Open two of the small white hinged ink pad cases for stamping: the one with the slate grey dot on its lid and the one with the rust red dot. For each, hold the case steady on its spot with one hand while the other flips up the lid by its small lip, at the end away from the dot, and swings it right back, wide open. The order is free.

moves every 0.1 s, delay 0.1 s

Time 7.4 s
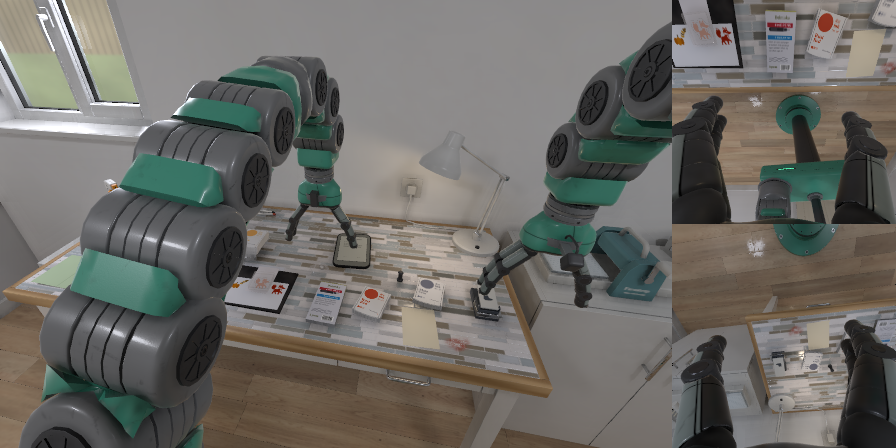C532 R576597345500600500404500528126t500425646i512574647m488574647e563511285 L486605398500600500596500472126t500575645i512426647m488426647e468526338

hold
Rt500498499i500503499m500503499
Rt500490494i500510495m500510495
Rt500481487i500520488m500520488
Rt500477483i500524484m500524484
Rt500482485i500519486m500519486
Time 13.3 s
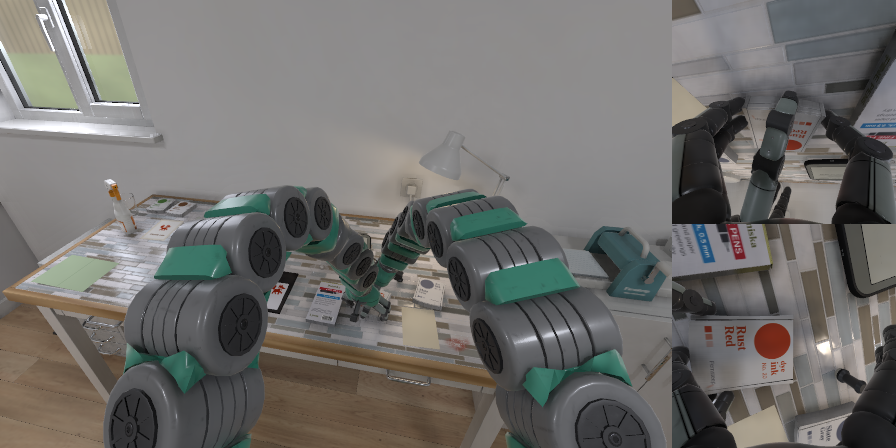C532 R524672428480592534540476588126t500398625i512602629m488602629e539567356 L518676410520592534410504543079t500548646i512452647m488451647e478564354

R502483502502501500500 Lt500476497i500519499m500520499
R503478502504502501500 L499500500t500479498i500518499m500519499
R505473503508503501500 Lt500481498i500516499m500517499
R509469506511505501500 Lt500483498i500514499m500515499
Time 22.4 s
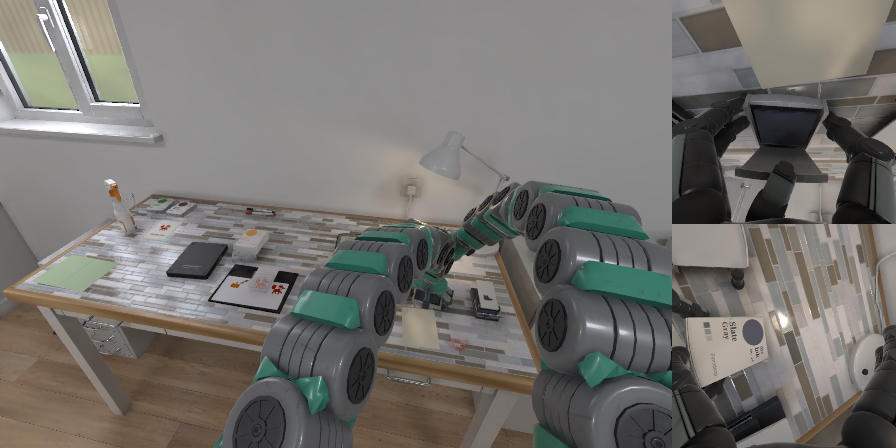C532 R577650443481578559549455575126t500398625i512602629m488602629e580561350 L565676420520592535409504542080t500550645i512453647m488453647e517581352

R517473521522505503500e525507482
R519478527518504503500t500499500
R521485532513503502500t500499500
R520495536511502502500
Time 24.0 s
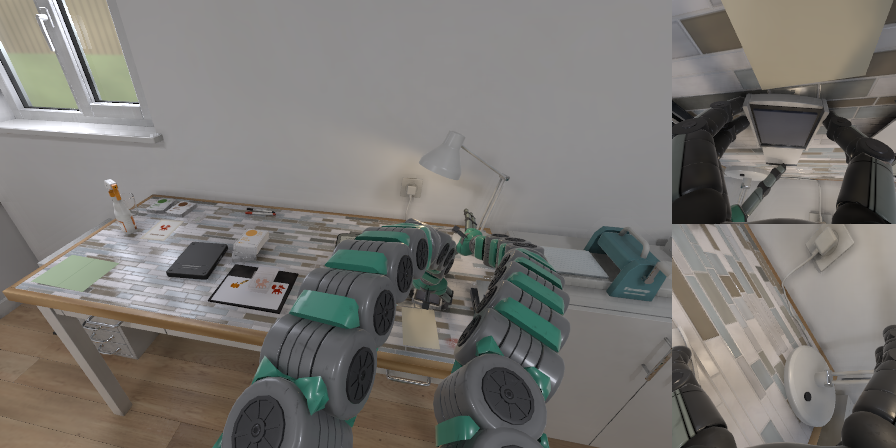C532 R596659475481540590558431543126t500398626i512602629m488602629e584605360 L565676419519592535409504542080t500550645i512453647m488453647e517581352

R500500500
Lt500492500i500506500m500507500
R500496500 Lt500497500i500502500m500503500
R500490500 Lt500501500i500499500m500499500
R500482500 Lt500501500
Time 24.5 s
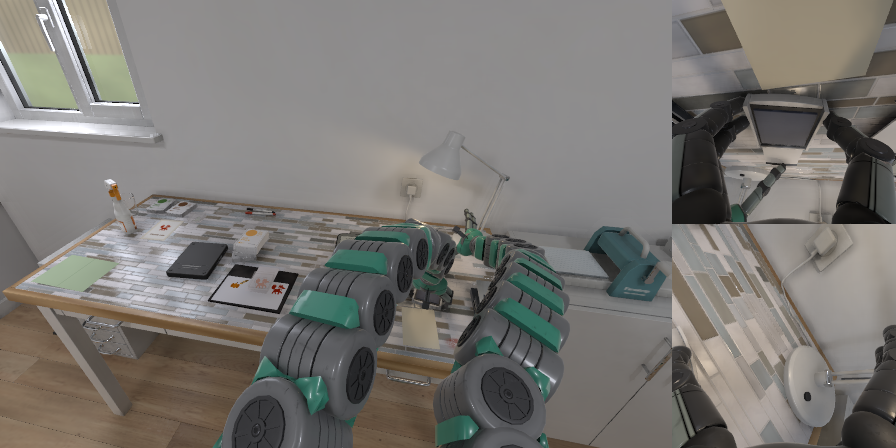C532 R596657475481540590558431543126t500398626i512602629m488602629e585603360 L565676419519592535409504542081t500551645i512453647m488453647e517581352

R501475498 L500500500t500502500i500498500m500498500
R503475491498501501500 L499496499t500502500i500497500m500497500
R506479482495501501500 L498492497t500505500i500494500m500495500
R509483471492500502500 L497484495t500507500i500491500m500491500
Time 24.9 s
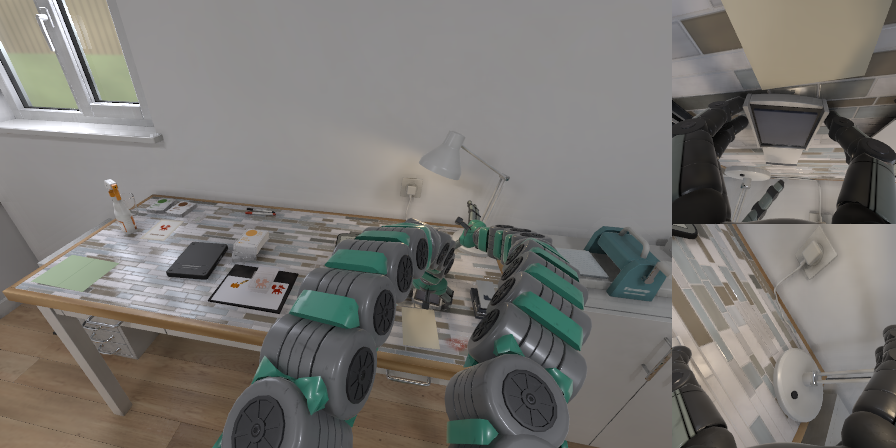C532 R597647471482542589559432544126t500398626i512602629m488602629e589591355 L564674419520592535409504542088t500554645i512449647m488449647e516579352

R514490461490500503500 L496477493t500499500i500499500m500499500
R516492456489501503500 L492471490t500502500i500496500m500496500
R515493455488501503500 L488468488t500507500i500492500m500492500
R516495456488501503500 L480466485t500509500i500490500m500490500
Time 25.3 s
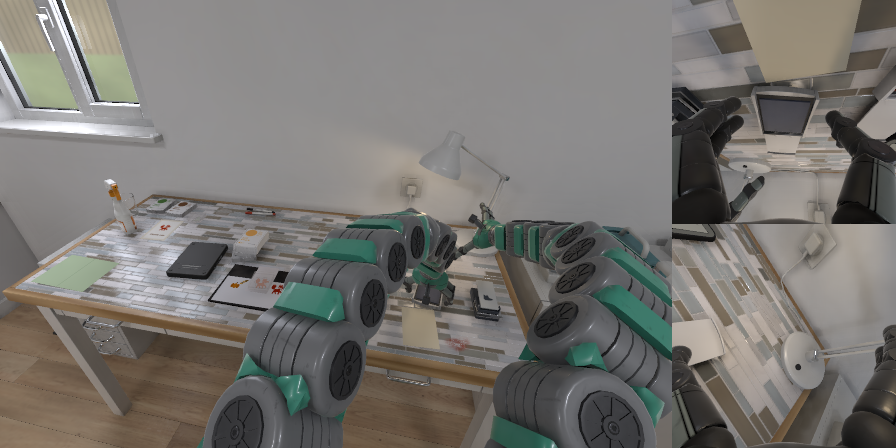C532 R603643454482553583563441551126t500398626i512602629m488602629e601575342 L561663415520591535409503542099t500559646i512443647m488443647e511569348

R516494458489501503500 L474464481
R512497467491500502500 L471463480
R507499478493500502500 L472466480
R504500489 L478474485
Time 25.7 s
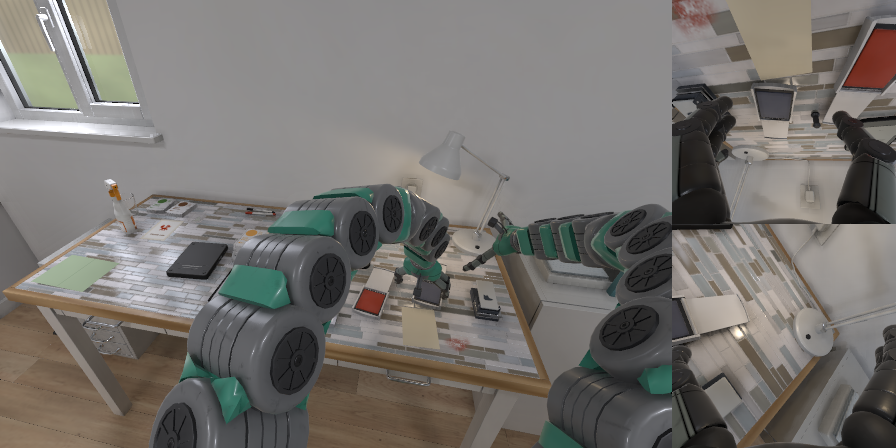C532 R607642439482562577566449556126t500398626i512602629m488602629e606565334 L549649407520591536409503542112t500565646i512436647m488436647e498553342

L485482490
L493491496
R501500500
L500499500
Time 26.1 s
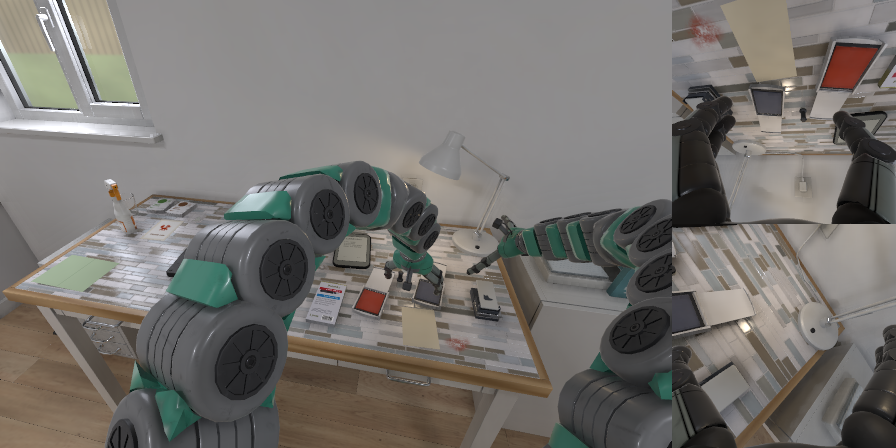C532 R608642438482563576566451557126t500398626i512602629m488602629e606564334 L545644404519592535409503542112t500565645i512436647m488436647e493549340

hold
hold
hold
hold
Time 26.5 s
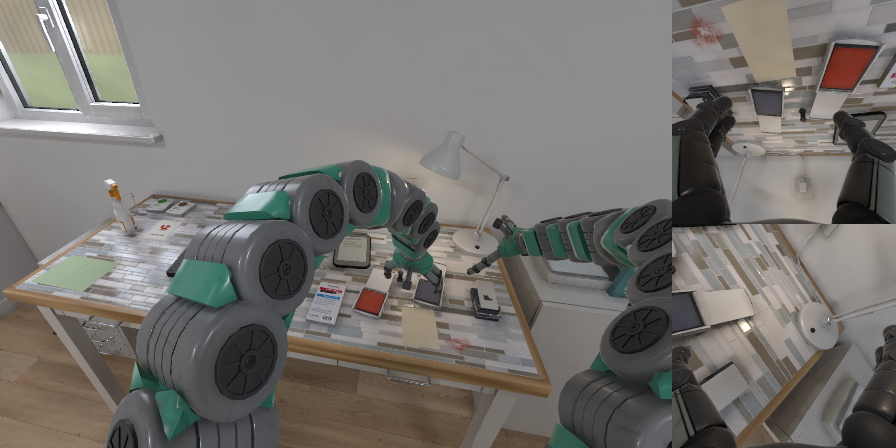C532 R608642438482563576566451557126t500398626i512602629m488602629e606564334 L545644404519592535409503542112t500565645i512436647m488436647e493549340

hold
hold
hold
hold
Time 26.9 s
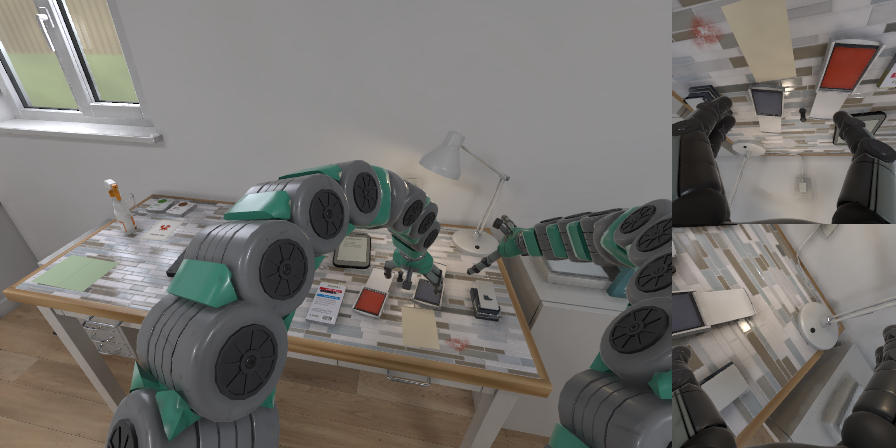C532 R608641438482563576566451557126t500398626i512602629m488602629e606564334 L545644404519592535409503542112t500565645i512436647m488436647e493549340

done
